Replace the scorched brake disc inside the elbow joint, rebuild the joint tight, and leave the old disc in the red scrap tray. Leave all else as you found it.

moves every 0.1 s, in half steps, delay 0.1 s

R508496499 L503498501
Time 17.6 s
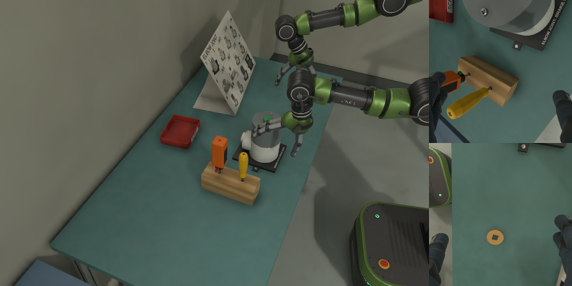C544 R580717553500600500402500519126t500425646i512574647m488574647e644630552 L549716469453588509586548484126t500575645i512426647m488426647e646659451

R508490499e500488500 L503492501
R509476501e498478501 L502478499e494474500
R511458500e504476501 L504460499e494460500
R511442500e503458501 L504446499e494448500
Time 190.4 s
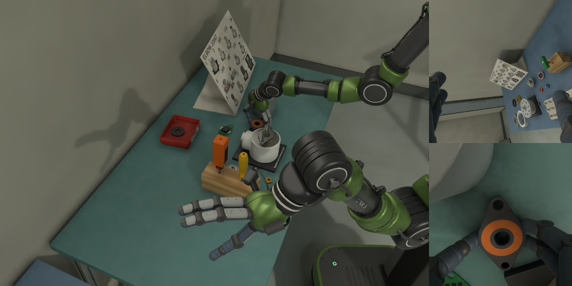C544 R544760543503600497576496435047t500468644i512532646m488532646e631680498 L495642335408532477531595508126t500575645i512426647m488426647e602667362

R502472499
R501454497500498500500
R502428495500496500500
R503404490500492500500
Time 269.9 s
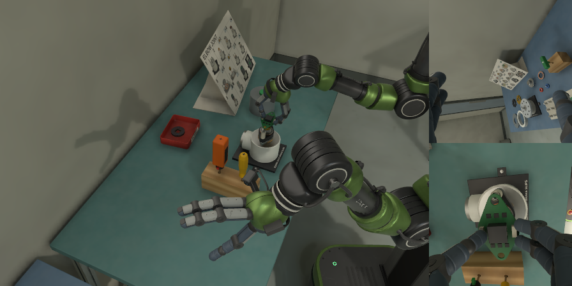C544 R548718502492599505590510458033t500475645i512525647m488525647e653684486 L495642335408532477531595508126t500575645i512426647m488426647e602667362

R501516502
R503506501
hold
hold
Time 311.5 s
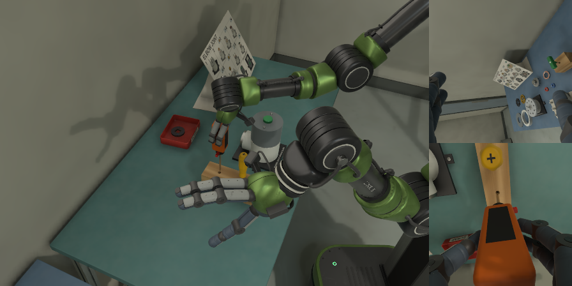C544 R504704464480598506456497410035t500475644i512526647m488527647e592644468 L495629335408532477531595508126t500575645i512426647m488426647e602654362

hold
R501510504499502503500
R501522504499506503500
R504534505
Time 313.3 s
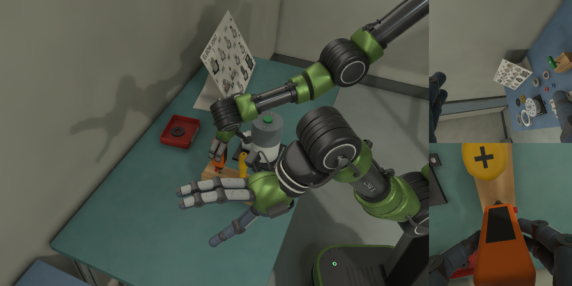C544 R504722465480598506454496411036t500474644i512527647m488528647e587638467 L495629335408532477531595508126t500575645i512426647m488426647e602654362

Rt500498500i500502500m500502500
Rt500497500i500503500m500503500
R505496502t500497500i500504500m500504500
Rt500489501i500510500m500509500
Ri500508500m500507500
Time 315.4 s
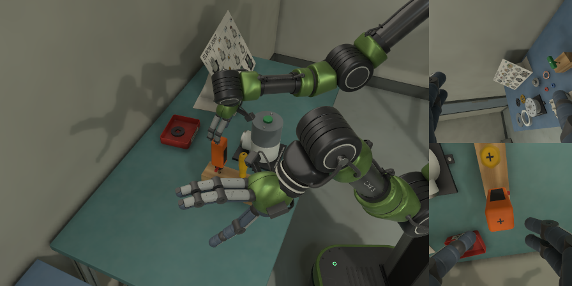C544 R504699465480598506454496411060t500461646i512538647m488538647e592644468 L495629335408532477531595508126t500575645i512426647m488426647e602654362

hold
hold
hold
hold
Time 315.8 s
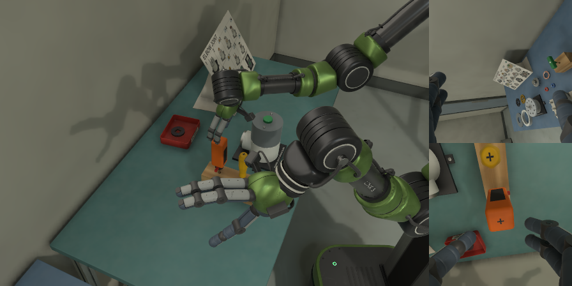C544 R504699465480598506454496411060t500461646i512538647m488538647e592644468 L495629335408532477531595508126t500575645i512426647m488426647e602654362

hold
hold
hold
hold
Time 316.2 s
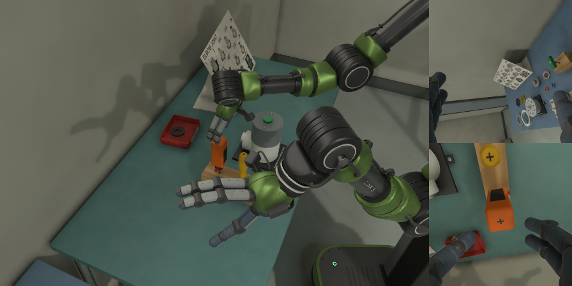C544 R504699465480598506454496411060t500461646i512538647m488538647e592644468 L495629335408532477531595508126t500575645i512426647m488426647e602654362

done
